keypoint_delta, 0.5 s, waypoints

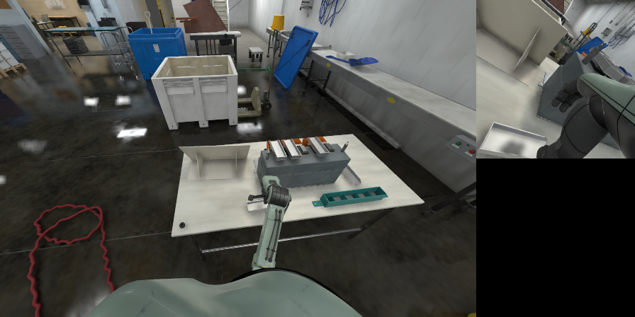R 143 724 469, 2 99 13, 10 -13 99, 78, tips 19 7 148, 31 104 150, 8 105 150, -14 48 79. Base. Head 37 45. Camera 881, 0 71 71, 100 0 0

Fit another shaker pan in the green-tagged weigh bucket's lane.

R493572503516499489461503497t500500500i500500500m500500500r500500500 B500500500
